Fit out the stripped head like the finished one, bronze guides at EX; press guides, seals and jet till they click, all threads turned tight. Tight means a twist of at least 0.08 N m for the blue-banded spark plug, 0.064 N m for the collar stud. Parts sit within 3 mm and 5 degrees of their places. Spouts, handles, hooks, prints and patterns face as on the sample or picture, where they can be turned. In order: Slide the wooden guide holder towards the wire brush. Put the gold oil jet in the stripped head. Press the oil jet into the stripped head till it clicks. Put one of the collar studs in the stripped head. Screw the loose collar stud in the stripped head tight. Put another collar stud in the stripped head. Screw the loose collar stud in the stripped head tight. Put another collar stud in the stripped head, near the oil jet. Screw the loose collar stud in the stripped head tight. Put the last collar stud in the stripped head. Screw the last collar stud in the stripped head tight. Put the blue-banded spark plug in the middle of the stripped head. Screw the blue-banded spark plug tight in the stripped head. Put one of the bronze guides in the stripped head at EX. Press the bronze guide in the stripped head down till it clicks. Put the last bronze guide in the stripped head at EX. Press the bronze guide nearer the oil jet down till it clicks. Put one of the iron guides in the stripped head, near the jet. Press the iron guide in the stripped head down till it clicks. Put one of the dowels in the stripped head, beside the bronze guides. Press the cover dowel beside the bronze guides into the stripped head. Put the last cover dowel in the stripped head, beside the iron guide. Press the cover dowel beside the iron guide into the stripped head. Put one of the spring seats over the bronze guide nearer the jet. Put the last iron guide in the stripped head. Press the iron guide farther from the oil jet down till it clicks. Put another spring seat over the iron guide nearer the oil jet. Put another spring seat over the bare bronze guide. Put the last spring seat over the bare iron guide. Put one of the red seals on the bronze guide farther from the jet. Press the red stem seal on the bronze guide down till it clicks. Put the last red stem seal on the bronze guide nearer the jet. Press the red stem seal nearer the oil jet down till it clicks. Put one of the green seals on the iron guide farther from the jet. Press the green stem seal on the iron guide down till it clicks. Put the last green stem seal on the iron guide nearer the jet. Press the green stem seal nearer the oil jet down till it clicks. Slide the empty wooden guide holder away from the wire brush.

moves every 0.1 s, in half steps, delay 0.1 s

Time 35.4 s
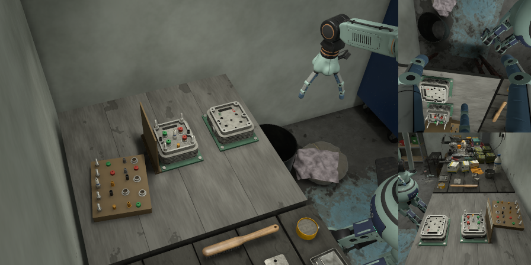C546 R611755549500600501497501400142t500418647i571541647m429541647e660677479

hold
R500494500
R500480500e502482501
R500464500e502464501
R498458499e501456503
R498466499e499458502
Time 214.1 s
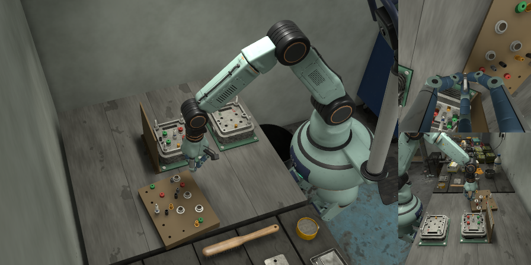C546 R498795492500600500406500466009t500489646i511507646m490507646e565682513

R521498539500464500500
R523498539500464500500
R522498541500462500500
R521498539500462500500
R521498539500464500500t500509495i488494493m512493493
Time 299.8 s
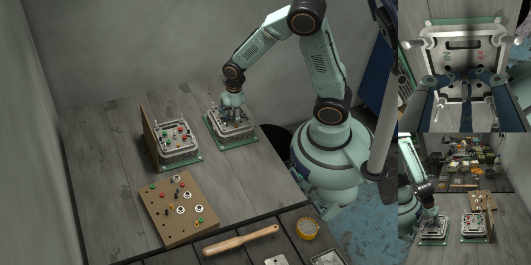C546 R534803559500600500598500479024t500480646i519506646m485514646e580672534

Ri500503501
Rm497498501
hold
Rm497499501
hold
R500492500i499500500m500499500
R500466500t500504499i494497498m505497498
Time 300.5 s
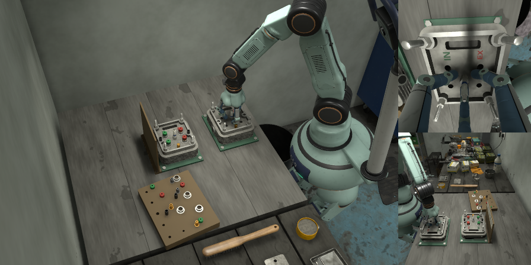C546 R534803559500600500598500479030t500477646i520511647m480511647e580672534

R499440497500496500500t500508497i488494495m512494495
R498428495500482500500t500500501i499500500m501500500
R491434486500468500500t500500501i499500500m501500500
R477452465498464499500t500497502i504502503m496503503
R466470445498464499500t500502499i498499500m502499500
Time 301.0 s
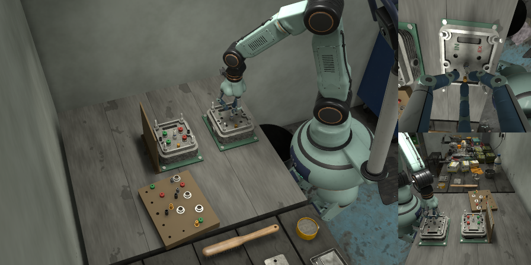C546 R532787557499600500600501496020t500480646i515509645m485508645e591668529

R463488436500462500500t500501500i501501501m499501501
R462498433500462500500
R462504433498464499500i502501501
R462508433498464499500
R460508432499464502500
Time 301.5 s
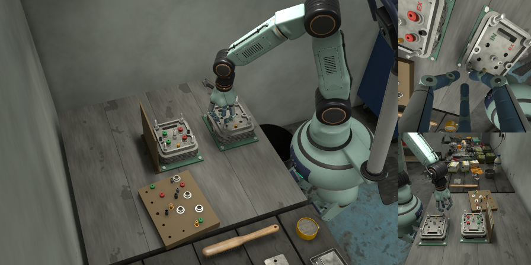C546 R522785539500600500595500531021t500481646i516510646m484509646e589669527

R462510433499464502500
R462512433498464499500
R461512435498464499500
R461512435497464501500
R464512434497464501500
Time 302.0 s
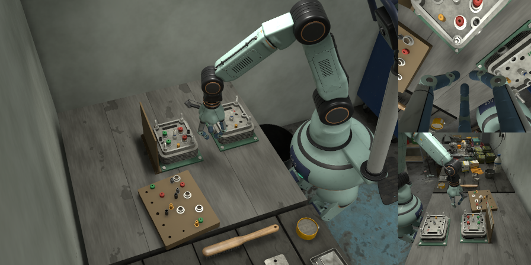C546 R511788520500600501579499562022t500481646i516510647m484509646e580672523

R462514433499464502500
R462514433499462502500
R461514435497462501500
R461514435498464499500
R461514435500464500500
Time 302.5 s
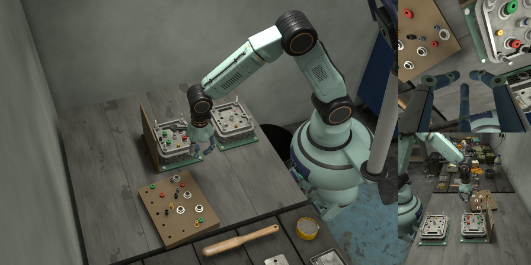C546 R501791502500600500552500585022t500481646i516510647m484509646e570678517

R462514433499464502500
R464514434497464501500
R462514433497464501500
R461514435499464502500
R461514435500464500500
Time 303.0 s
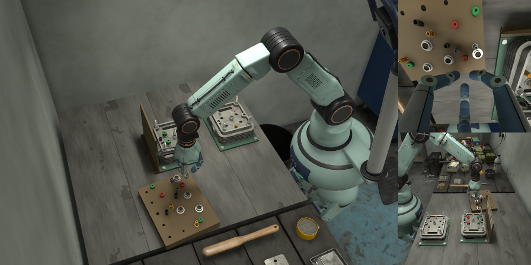C546 R490795483500600500520500598022t500481646i516510647m484509646e561687509

R462514433498464499500
R462516433497462501500
R463522436499462502500
R467526442499464502500
R474530457497464501500
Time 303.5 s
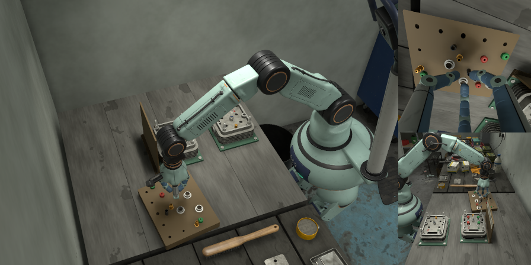C546 R480800465500600501484500599022t500481646i516510647m484509646e551700499

R483528472498468499500
R492516488500482500500
hold
hold
hold
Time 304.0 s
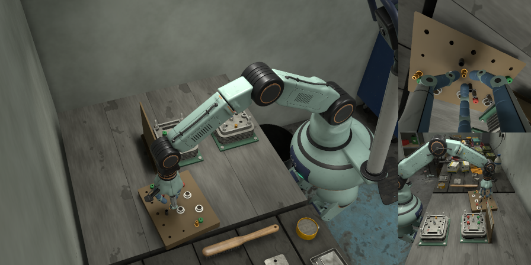C546 R477805460500600500466500594022t500481646i516510647m484509646e547707495

R502514501
R502526501
R502528501
R500522500
R500512500
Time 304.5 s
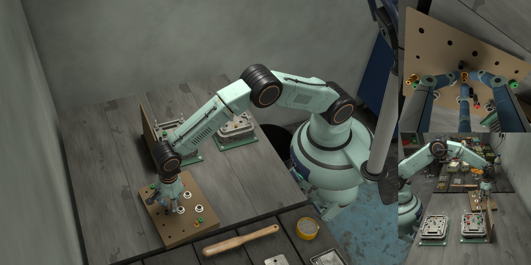C546 R477810460500600500466500594022t500481646i516510647m484509646e546709495

hold
hold
Rt500504500i495497500m503498500
hold
Rt500505500m504498500
Rt500505500i495497499m504498500
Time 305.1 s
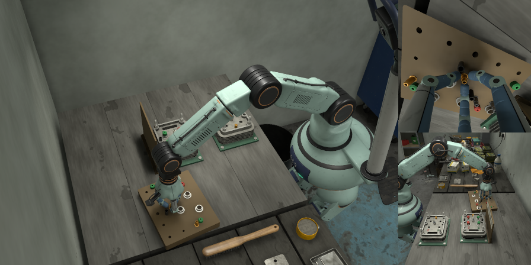C546 R477811460500600500466500594016t500484646i514508647m486508646e546709495

Rt500504500i495497499m504498500
Ri498498500m504498500
Rt500499500i501500500m504498500
Rt500503498i496497497m503498498
Rt500507497i491495495m506496496
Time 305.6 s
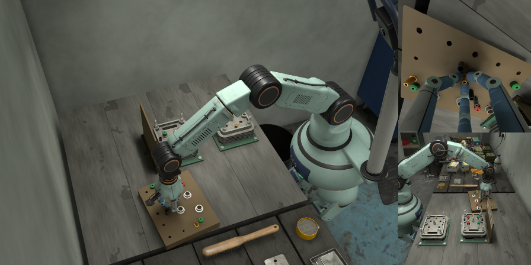C546 R477810460500600500466500594009t500487647i511506647m490506647e546709495

Rt500508497i490495495
Rt500507497
Ri492495496m506496496
Rm507496496
hold
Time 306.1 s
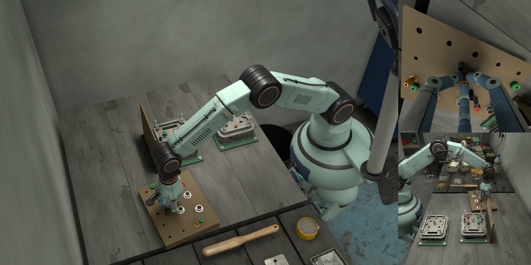C546 R477811460500600500466500594007t500488646i510506646m490506646e546709495

hold
R500484500
R500464500
R504444506
R509434514
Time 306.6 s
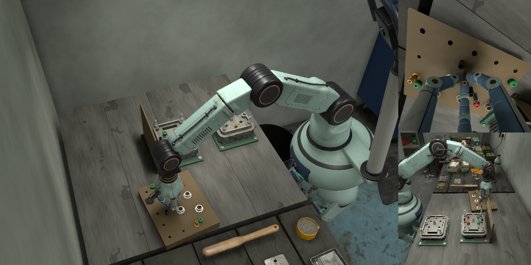C546 R477807460500600500466500594007t500488646i510506646m490506646e547708495

R523440539500498500500
R537456564
R546468583500498500500
R553476592
R555482595501498498500t500507497i491493495m509496496
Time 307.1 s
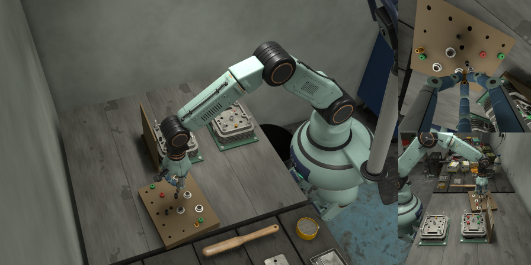C546 R485793473499600500465500594007t500488646i510506646m490506646e556692504

R555484593501496498500t500508496i490493494m510495495
R555484593m510495494
R555484595
R555482595501498498500
R553482592
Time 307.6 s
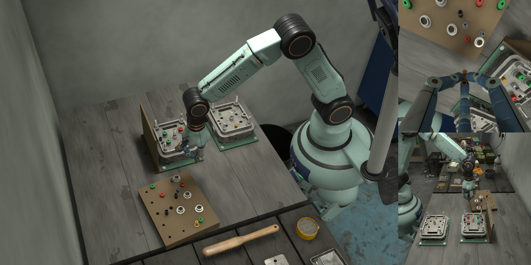C546 R500789500500600500463500593007t500488646i510505646m491506646e570678516

R553484594500498500500
R553484594
R553484592503498499500
R555484595503496499500
R555484595
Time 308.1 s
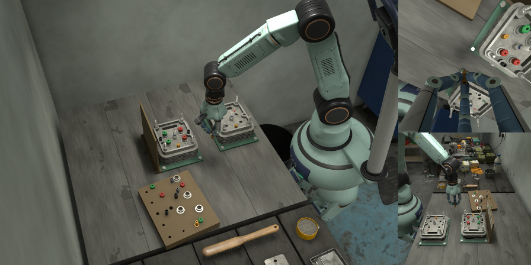C546 R515784525499600499461501592007t500488646i510505646m491506646e585670524

R553484594501498498500
R553484594
R553486594503498499500
R551498594503496499500
R547512588
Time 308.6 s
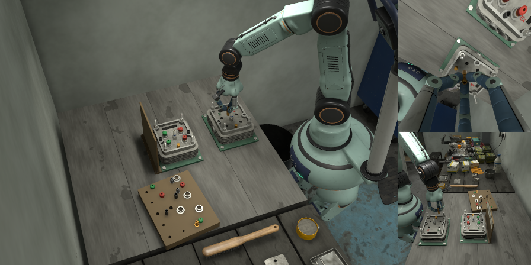C546 R531780552500600499459501591007t500488646i510505646m491506646e596667527

R536542566
R522568541503498499500
R509568521
R503552508
R502528501
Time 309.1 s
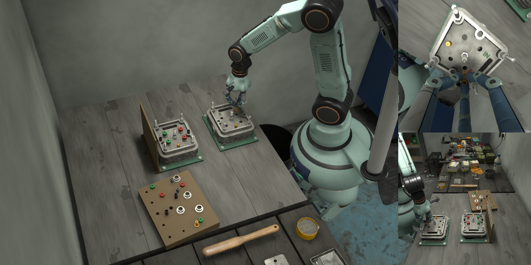C546 R539792567500600500457500590007t500488646i510505646m491506646e590668532

Rt500507496i490495494m507495496
R500500500t500506497i492495495m505496497
Ri492495496
Ri493495496m506497497
hold
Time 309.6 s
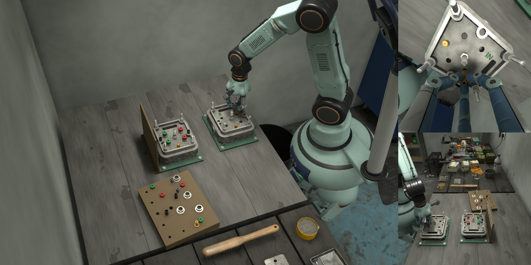C546 R539796567500600500457500590007t500488646i509506646m490506646e587669534

R500502500497500501500
R502504501
R501506503497500501500
R499506502497500501500
R500506500
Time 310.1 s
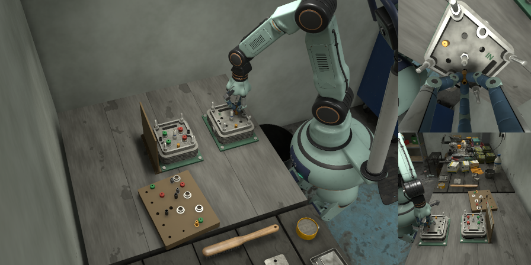C546 R539797567499600499457501590007t500488646i510506646m490506646e587670534

R500506500
R500506500
hold
hold
hold
